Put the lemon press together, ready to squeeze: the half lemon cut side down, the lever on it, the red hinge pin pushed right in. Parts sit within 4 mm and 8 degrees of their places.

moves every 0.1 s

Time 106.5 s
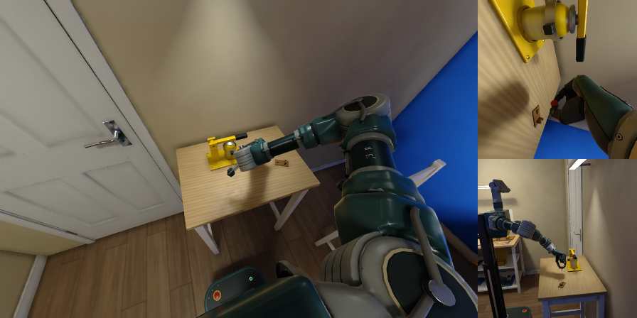C551 R531640366568570523467501595004t515535624i516562625m507545563r490542556l478542551e575558325

R483493491500481500500e510499495
R484494491500481500500e515504492
R485494491500481500500
R486494491500481500500
R485494492500481500500e514498492
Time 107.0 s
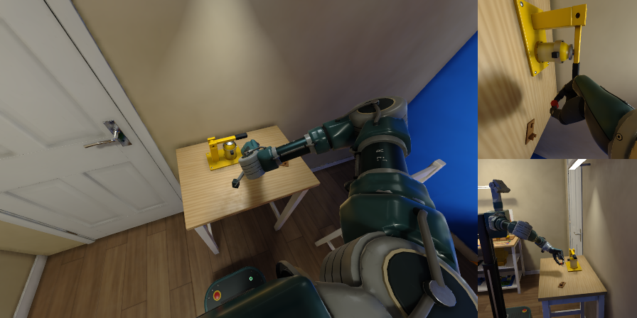C551 R523637362556570544437501578004t515535624i516562625m507545563r490543556l478542551e582558322

R485495492500482500500e516504490
R485496492500481500500
R486496492500481500500
R486495493500481500500
R486496493500481500500
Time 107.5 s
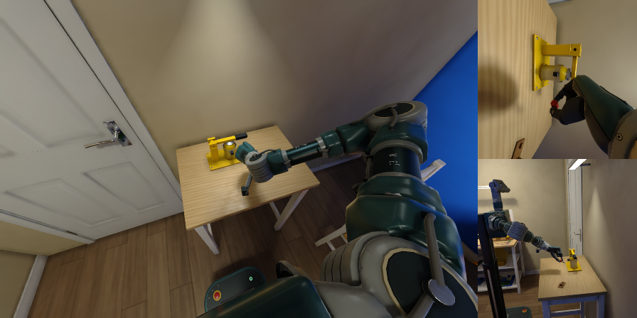C551 R514635360538570560415501552004t515535624i516562625m507545563r490543556l478542551e588558317

R486496493500481500500e514502489
R485496493500481500500
R485496493500481501500
R485496494500481501500
R484497495500481500500
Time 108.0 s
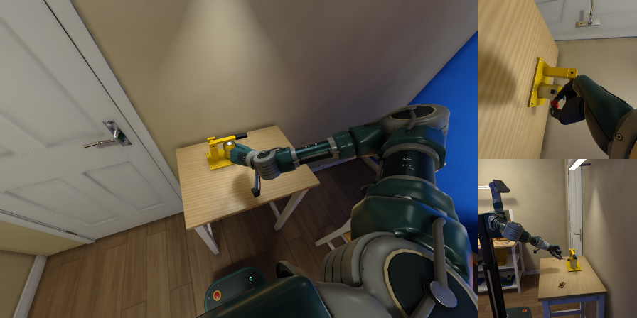C551 R506633357515570570402501520004t515535624i516562625m507545563r490543556l478542551e594557313

R483497495500481500500
R483497495500481500500
R482496496500482500500
R481496496500482500500
R478496496500481501500
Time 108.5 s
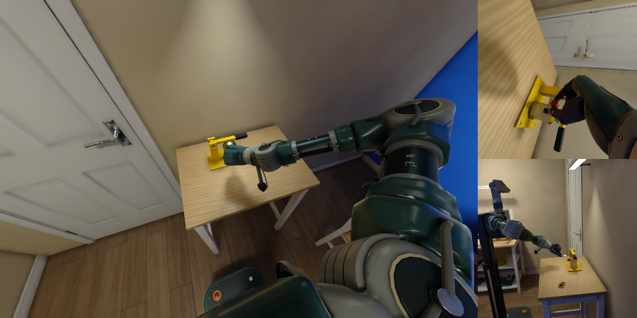C551 R497632356493570571401501489004t515535624i516562625m507545563r490543556l478542551e594554314

R476496497500481501500
R474496498500482500500
R473496499500484500500
R476496501500489500500
R482496502500494500500
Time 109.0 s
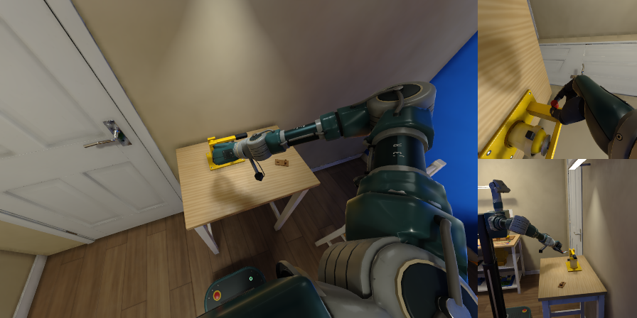C551 R482630355472570565408501460004t515535624i516562625m507545563r490543556l478542551e585549320

R489497501
R493498500500499500500
Rt502513496
hold
hold
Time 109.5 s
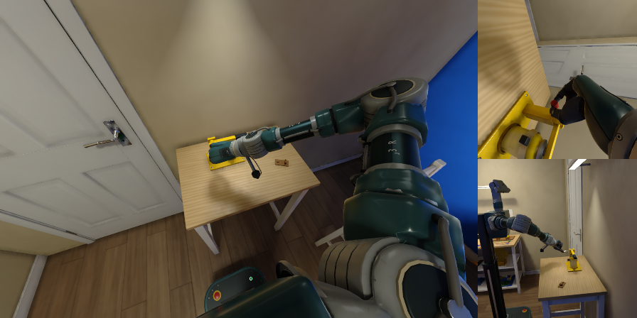C551 R480629356471570565409501459004t516534624i516562625m507545563r490543556l478542551e582548321

hold
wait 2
R499499500499500500500
R499499502
R498499504
R498500504
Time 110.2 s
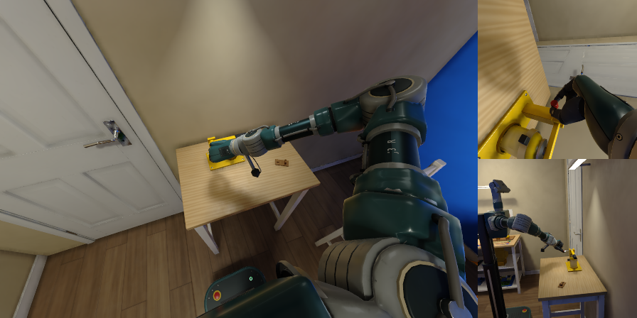C551 R479629357471571564409500459004t516534624i516562625m507545563r490543556l478542551e581547322

R498499504
R497499503
R497499503
R497500504
R498500504
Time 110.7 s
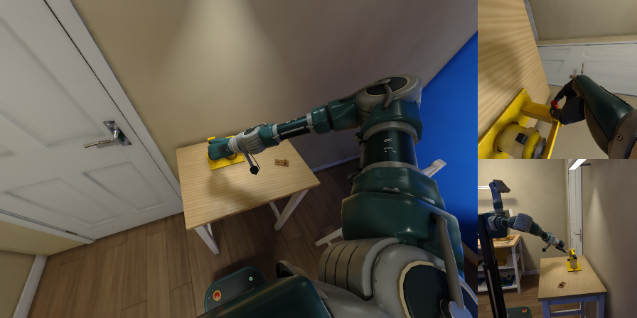C551 R478629360471571564409500459004t516534624i516562625m507545563r490543556l478542551e580547323

R498499504
R498499503
R498499504
R498500504
R498499504
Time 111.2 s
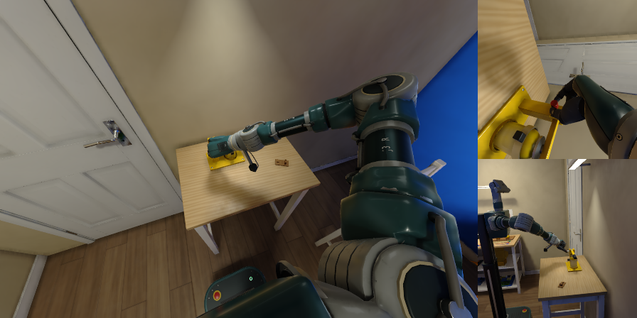C551 R478629363471571564409500459004t516534624i516562625m507545563r490543556l478542551e578547323

R498499503
R498499504500500501500
R497500504
R498500504500500500500
R498499503
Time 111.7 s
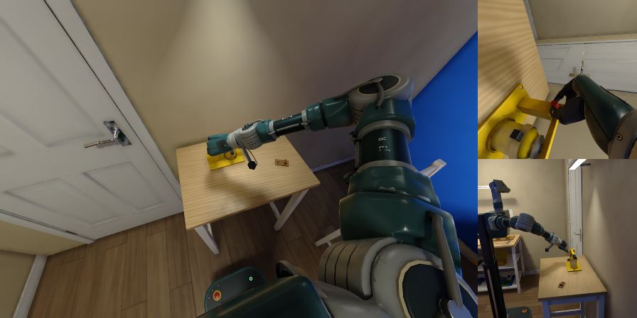C551 R477629365471571564409500459004t516534624i516562625m507545563r490543556l478542551e577547324

R498499504
R498499504
R497499504
R497499503
R498500503
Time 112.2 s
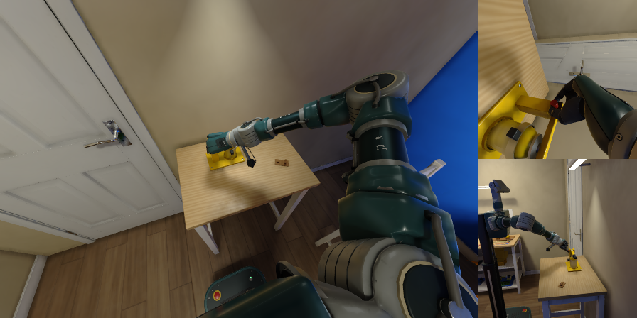C551 R476629368471571564409500459004t517534624i516562625m507545563r490543556l478542551e575546325

R500500499
hold
hold
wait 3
R499499500t499511497i502488497
R499499501t499512496i502487496
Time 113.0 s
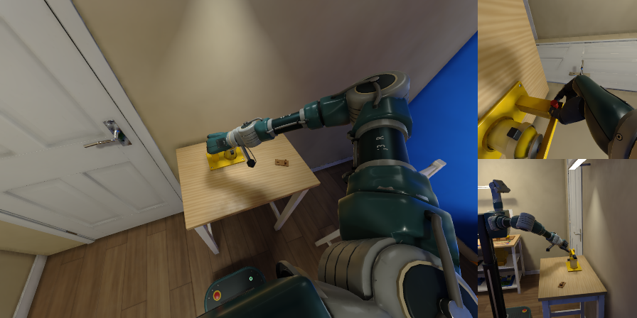C551 R476629367471571564409500459004t517535624i516562625m507545563r490543556l478542551e575547325

Rt499513496i502486495
R499500502
hold
hold
R499500501t499506498i501493498
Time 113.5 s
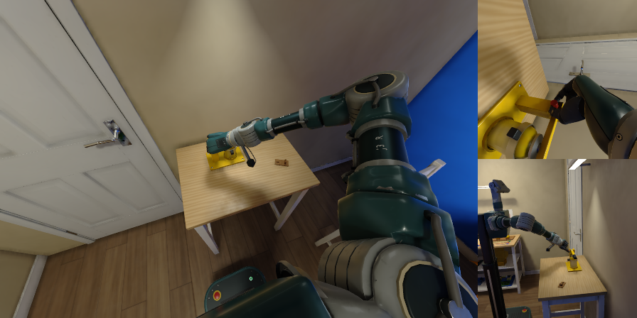C551 R476629368471571564409500459004t517535624i515562625m507545563r490543556l478542551e575547326

R500500500t500499500i500499500
Ri500501500
Rt500498500i500501500
Rt499497500i500502500
Rt499496500i500502500
Rt498487501i500509500m500498503r500498504l501499503
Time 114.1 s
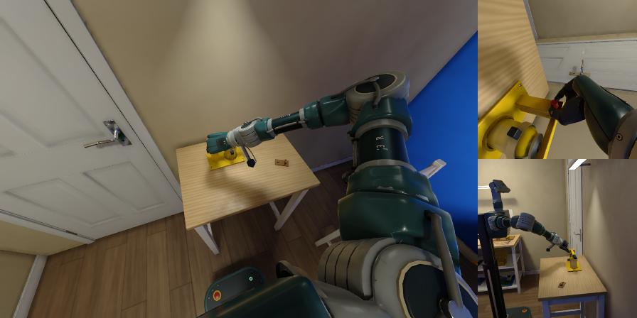C551 R476629368471571564409500459007t518533624i515566625m507545563r490543556l478542551e575547325

R500498497t497480500i500514500m499499506r500499504l500499503
R502494490t498484500m499500507r500498507l501498506
R504488483t499491500m500500506r500500504l500499503
R506477476500503500500m500500505r500500504l500500503
R507468473500507500500m500499504r500500502l500500502
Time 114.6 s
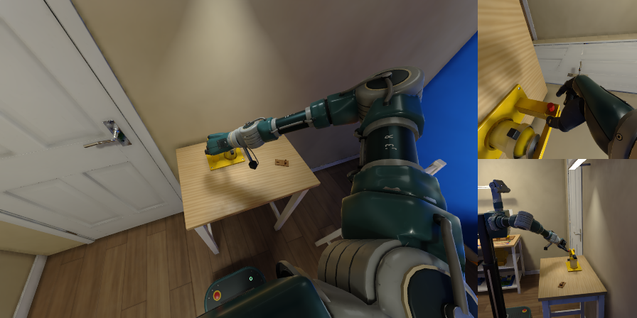C551 R478626363471571564409500459032t515514624i515579625m506544571r490541562l478540556e579543322

R507461473500511500500r500500502
R506458475500514500500m500500501r500500502
R504458478500514500500l501500501e512482488
R504462481500511500500r500499501e514491488
R504471485500507499500e514495490
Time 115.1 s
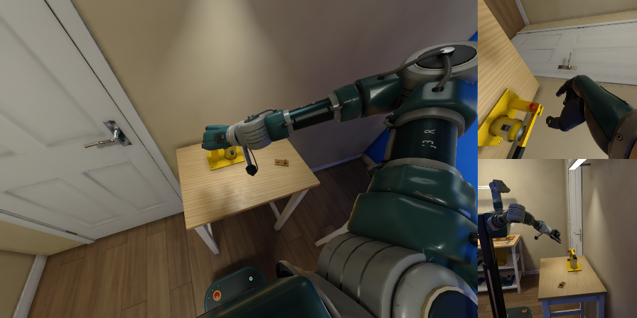C551 R482606352485571569402499479033t515514625i515579625m506543574r490541565l478540558e586532316

R503479489r500499501l500499501e509499493
R500489494
R499496497
hold
hold
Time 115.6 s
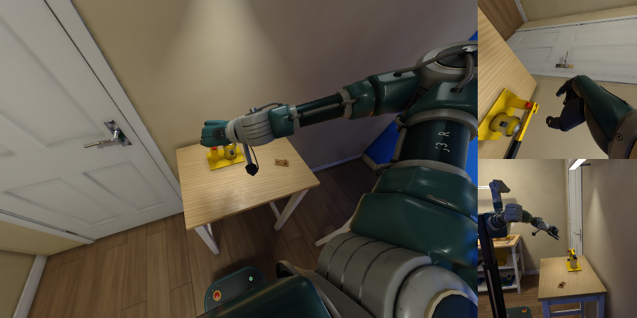C551 R483598348488571570401500483033t515514625i515579625m506543574r490540566l478539559e588531314

hold
hold
hold
hold
hold
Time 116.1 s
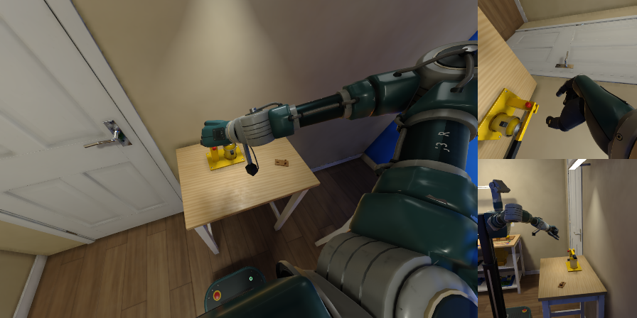C551 R483598348488571570401500483033t515514625i515579625m506543574r490540566l478539559e588531314

done
